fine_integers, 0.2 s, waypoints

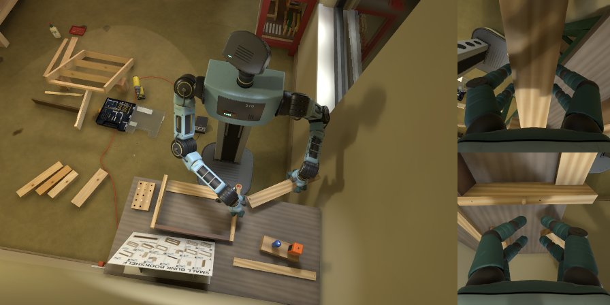R 457 88 135, -1 36 -93, -100 1 2, 20, tips 19 -18 132, 19 18 131, -19 18 131, -19 -18 131. L 270 365 104, -1 0 -100, 85 53 -1, 56, tips 19 36 131, 19 -37 131, -19 -37 131, -19 36 131. Base. Camera 753 -34 1441, -41 2 -91, -14 99 8
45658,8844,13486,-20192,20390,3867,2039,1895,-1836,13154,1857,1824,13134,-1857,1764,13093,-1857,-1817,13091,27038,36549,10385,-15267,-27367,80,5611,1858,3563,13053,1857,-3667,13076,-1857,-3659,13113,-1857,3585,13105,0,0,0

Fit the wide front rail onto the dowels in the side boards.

45585,8928,13488,-20193,20366,3918,2048,1878,-1817,13123,1857,1814,13139,-1857,1734,13093,-1857,-1731,13084,30715,36268,12185,-15265,-27498,-52,4220,1858,-860,11339,1857,2410,8692,-1857,2507,8924,-1857,-2565,9031,0,-13,1
